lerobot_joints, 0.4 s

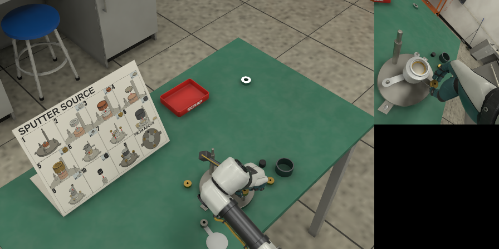R joints 22 15 84 -22 -98 75, 471 -437 66, 0 0 -100, 10 -100 0, 22, tips 16 29 124, 23 66 125, 6 65 123, -10 43 56, -22 42 51. Torso joints 392. Base. Camera 38 185 1166, 49 -45 -74, -68 -73 -1
{"j1.pos": 21.8, "j2.pos": 15.2, "j3.pos": 84.0, "j4.pos": -22.3, "j5.pos": -97.7, "j6.pos": 75.3, "grip.pos": 23, "thumb_x.pos": 16.3, "thumb_y.pos": 29.0, "thumb_z.pos": 123.6, "index_x.pos": 23.5, "index_y.pos": 65.9, "index_z.pos": 125.0, "middle_x.pos": 6.3, "middle_y.pos": 65.3, "middle_z.pos": 123.4, "ring_x.pos": -10.1, "ring_y.pos": 43.3, "ring_z.pos": 55.8, "little_x.pos": -21.9, "little_y.pos": 41.7, "little_z.pos": 50.9, "t1.pos": 391.7, "forward.pos": 0.0, "left.pos": 0.0, "turn_left.pos": 0.0}

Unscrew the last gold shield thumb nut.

{"j1.pos": 25.6, "j2.pos": 13.7, "j3.pos": 78.2, "j4.pos": -25.4, "j5.pos": -102.2, "j6.pos": 83.7, "grip.pos": 21, "thumb_x.pos": 16.1, "thumb_y.pos": 28.8, "thumb_z.pos": 123.9, "index_x.pos": 23.5, "index_y.pos": 63.8, "index_z.pos": 125.5, "middle_x.pos": 6.3, "middle_y.pos": 64.2, "middle_z.pos": 124.5, "ring_x.pos": -10.2, "ring_y.pos": 41.9, "ring_z.pos": 60.7, "little_x.pos": -21.2, "little_y.pos": 40.2, "little_z.pos": 55.4, "t1.pos": 391.7, "forward.pos": 0.0, "left.pos": 0.0, "turn_left.pos": 0.0}
